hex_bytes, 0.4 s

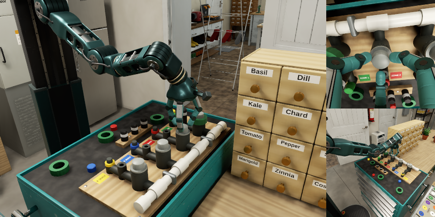R 47 411 755, 0 100 0, -95 0 -31, 36, tips 0 -27 152, 23 13 152, -23 13 152. Base. Camera 504, -2 42 91, 100 4 0

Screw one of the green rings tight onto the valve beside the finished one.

49F8476B57F87F57AA81E80077080087E85280077F846800800800800
